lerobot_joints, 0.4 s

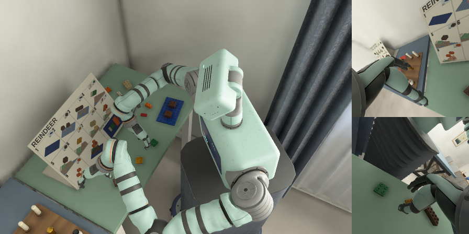R joints 11 56 -14 119 127 -110 -42, 306 -259 69, -1 0 -100, -41 91 1, 45, tips 12 11 105, 18 68 106, 3 68 105. L joints 75 14 -48 95 77 -132 118, 518 -55 229, 0 0 -100, -100 0 0, 81, tips 13 10 103, 18 -89 104, 3 -89 105. Torso joints 222. Base. Camera 394 503 1303, -18 -56 -81, -95 30 0
{"right_j1.pos": 11.4, "right_j2.pos": 55.9, "right_j3.pos": -13.7, "right_j4.pos": 118.6, "right_j5.pos": 127.1, "right_j6.pos": -110.1, "right_j7.pos": -41.6, "right_grip.pos": 56, "right_thumb_x.pos": 12.3, "right_thumb_y.pos": 10.7, "right_thumb_z.pos": 104.7, "right_index_x.pos": 18.2, "right_index_y.pos": 68.0, "right_index_z.pos": 105.5, "right_middle_x.pos": 2.9, "right_middle_y.pos": 68.1, "right_middle_z.pos": 104.7, "left_j1.pos": 75.1, "left_j2.pos": 14.4, "left_j3.pos": -48.3, "left_j4.pos": 94.7, "left_j5.pos": 76.5, "left_j6.pos": -132.4, "left_j7.pos": 117.9, "left_grip.pos": 100, "left_thumb_x.pos": 12.7, "left_thumb_y.pos": 10.3, "left_thumb_z.pos": 103.3, "left_index_x.pos": 17.8, "left_index_y.pos": -89.0, "left_index_z.pos": 104.3, "left_middle_x.pos": 3.4, "left_middle_y.pos": -89.5, "left_middle_z.pos": 105.3, "t1.pos": 222.0, "forward.pos": 0.0, "left.pos": 0.0, "turn_left.pos": 0.0}

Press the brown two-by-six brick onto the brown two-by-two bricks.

{"right_j1.pos": 26.7, "right_j2.pos": 44.2, "right_j3.pos": -21.7, "right_j4.pos": 110.4, "right_j5.pos": 115.3, "right_j6.pos": -104.6, "right_j7.pos": -27.2, "right_grip.pos": 56, "right_thumb_x.pos": 12.3, "right_thumb_y.pos": 10.7, "right_thumb_z.pos": 104.7, "right_index_x.pos": 18.1, "right_index_y.pos": 68.1, "right_index_z.pos": 105.0, "right_middle_x.pos": 3.0, "right_middle_y.pos": 68.1, "right_middle_z.pos": 104.7, "left_j1.pos": 75.2, "left_j2.pos": 14.4, "left_j3.pos": -48.2, "left_j4.pos": 94.9, "left_j5.pos": 76.9, "left_j6.pos": -132.8, "left_j7.pos": 118.2, "left_grip.pos": 100, "left_thumb_x.pos": 12.7, "left_thumb_y.pos": 10.3, "left_thumb_z.pos": 103.3, "left_index_x.pos": 17.8, "left_index_y.pos": -89.0, "left_index_z.pos": 104.3, "left_middle_x.pos": 3.4, "left_middle_y.pos": -89.5, "left_middle_z.pos": 105.3, "t1.pos": 220.9, "forward.pos": 0.0, "left.pos": 0.0, "turn_left.pos": 0.0}
